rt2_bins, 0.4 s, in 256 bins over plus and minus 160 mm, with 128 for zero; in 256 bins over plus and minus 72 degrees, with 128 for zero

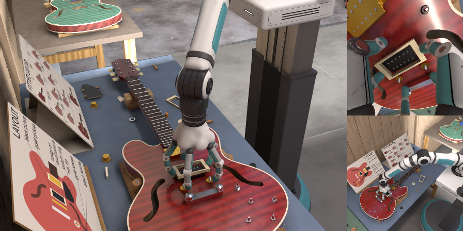R 534 505 95, 3 5 -100, 0 100 5, 111, tips 0 -64 147, 51 -14 148, 37 52 147, -37 51 146, -53 -15 146. Base. Camera 855 1221 802, -29 -77 -56, -93 37 -3

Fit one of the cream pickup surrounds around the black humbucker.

0 129 129 125 128 128 128 76 128 128 128 128 128 128 128 128 128 128 128 128 128 128 128 128 128 128
